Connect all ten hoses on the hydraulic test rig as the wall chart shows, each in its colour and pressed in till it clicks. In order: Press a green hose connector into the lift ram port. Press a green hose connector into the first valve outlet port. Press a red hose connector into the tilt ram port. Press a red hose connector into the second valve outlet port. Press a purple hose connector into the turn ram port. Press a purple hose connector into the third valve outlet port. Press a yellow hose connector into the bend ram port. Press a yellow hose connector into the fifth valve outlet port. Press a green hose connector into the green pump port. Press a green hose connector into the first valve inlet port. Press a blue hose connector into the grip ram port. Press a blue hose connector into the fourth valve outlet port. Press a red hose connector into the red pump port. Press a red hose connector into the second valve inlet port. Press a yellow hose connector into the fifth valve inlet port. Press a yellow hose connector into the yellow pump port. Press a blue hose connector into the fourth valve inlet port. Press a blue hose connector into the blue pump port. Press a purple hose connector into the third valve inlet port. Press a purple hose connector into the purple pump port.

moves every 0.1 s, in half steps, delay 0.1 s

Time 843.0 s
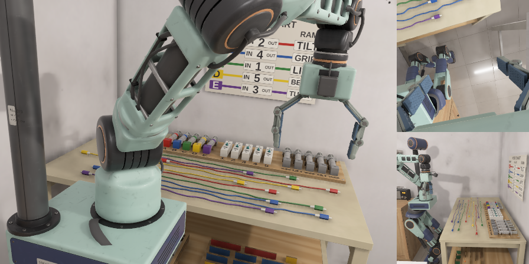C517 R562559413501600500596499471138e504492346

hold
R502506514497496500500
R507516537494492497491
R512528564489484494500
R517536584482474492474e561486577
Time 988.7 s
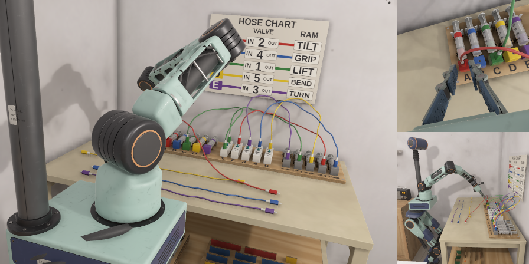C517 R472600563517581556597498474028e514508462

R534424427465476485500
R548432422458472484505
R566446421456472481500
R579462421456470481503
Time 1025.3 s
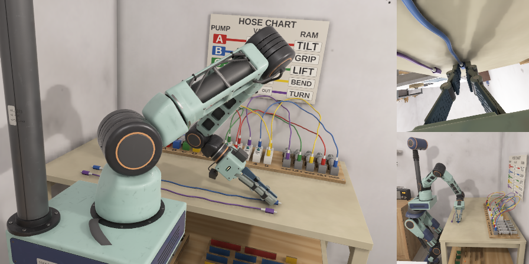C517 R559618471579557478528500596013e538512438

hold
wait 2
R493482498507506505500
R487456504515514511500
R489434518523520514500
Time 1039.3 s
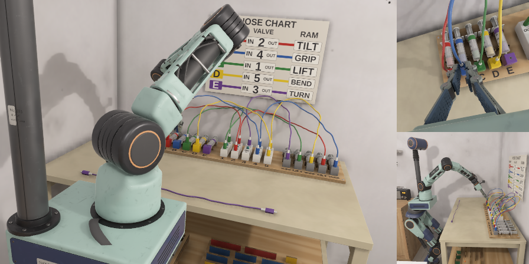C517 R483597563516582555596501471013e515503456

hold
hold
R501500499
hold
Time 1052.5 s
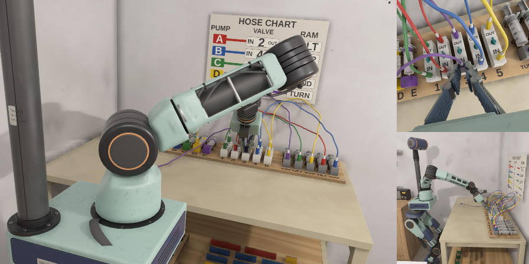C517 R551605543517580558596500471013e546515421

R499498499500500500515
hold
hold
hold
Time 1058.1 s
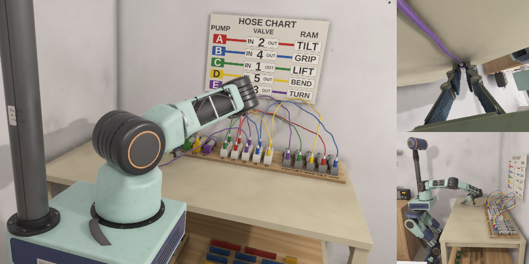C517 R449617502436556447564500423013e528543466

R512448511512496492500
R524418521521492487500
R535400533526488482500
R544394543532486476500
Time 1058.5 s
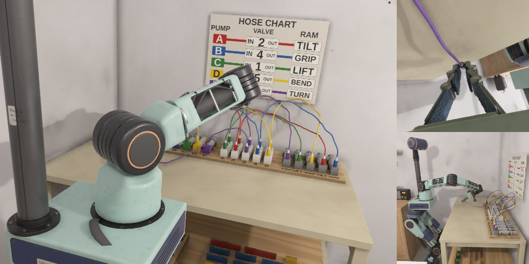C517 R452608505441564451566503425013e528533464

R550398549537486475500
R551400551537486475500
R552400552537484475500
R551398554538484474500
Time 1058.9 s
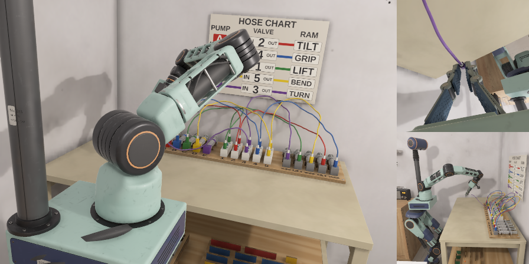C517 R462585515459584465574510434013e522512458

R554400554538484474500
R558406555540484472500
R562412560543484470500
R568422560541484471500
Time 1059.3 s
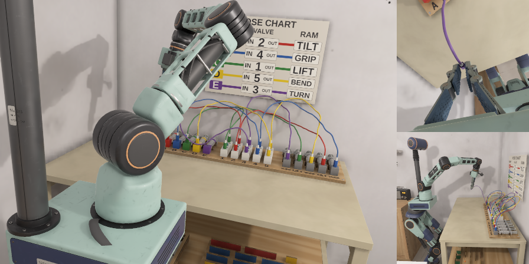C517 R474563527479597489584512447013e515498451

R576432563541484474500
R588456568540484475500
R597478572538486474500
R597514569540486472500
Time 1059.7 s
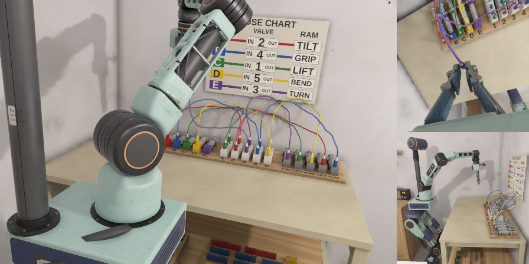C517 R490548541499598518592508461013e513491444

R586550557540488475500
R567586536533492483500
R543610518522496491500
R527626506516500497500
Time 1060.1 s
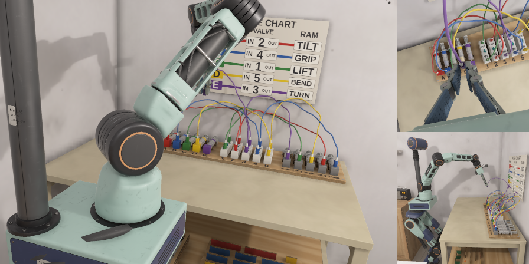C517 R509557554512589544596501470013e519491437

R516624497513502496500
R510610493511500498500
R506594495507500499500
R503578494503500500500
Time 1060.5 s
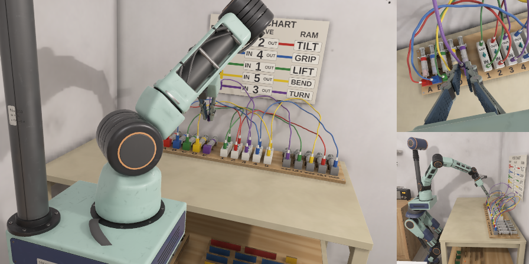C517 R513582555515583553596501471013e523494437

R499564496
R499556496
R501546499
R500526500
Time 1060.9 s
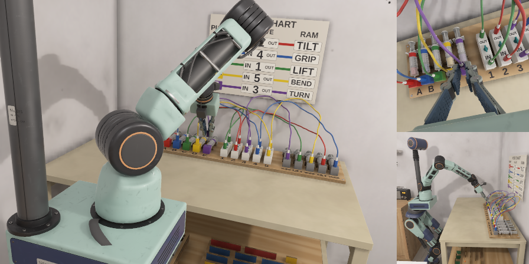C517 R514597554515583554596501471013e524498441

hold
R499500499
hold
R500502500
R499506499
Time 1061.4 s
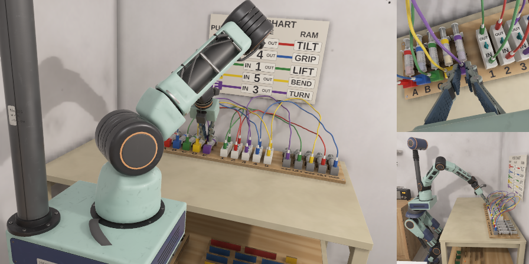C517 R514600554515583554596501471013e525499442

R499510499
R499508499
hold
hold
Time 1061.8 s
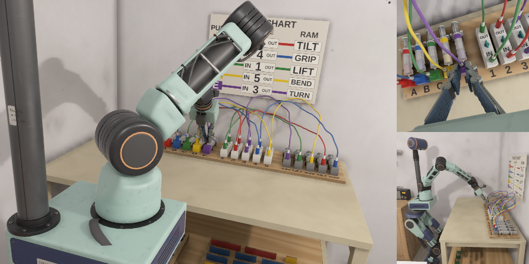C517 R513602554515583554596501471013e525500443

hold
R501504501
R501508501
R500512500
R499514499e508510503
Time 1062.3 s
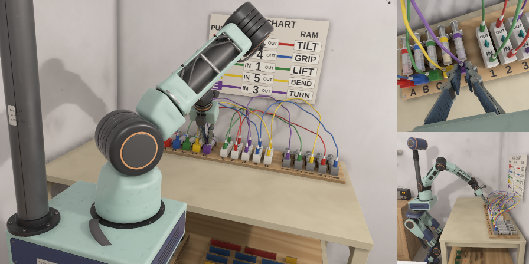C517 R514603554515583554596501471013e525500443

R499516499e515518502
R500520497e517520501
R500524497499500501500e514518501
R500526497
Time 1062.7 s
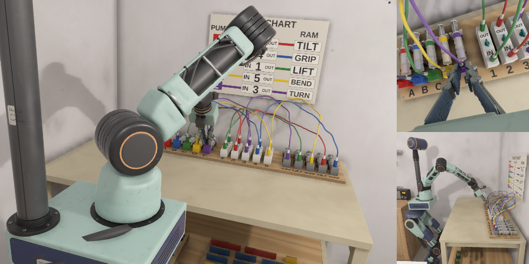C517 R513604554516582555596501471013e527502443

R499522499
hold
hold
R499508499499500501500
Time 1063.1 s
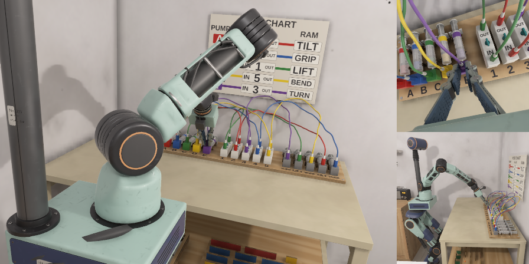C517 R514605554516581556596501471013e528504443

R499498499500500500500
R499496499
hold
hold
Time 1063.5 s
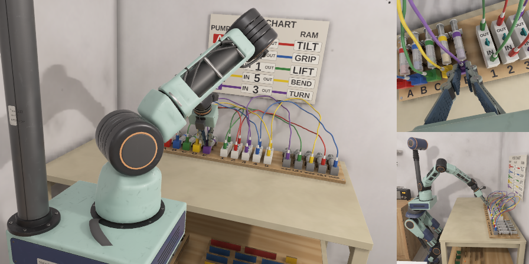C517 R514605554516581556596501471013e528503443

R499498499500500500515
hold
hold
hold
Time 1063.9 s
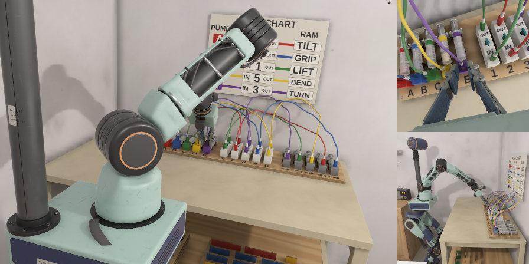C517 R513605554516581556596501471026e528503443

hold
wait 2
R496480490
R491458475500500500505
R485436454
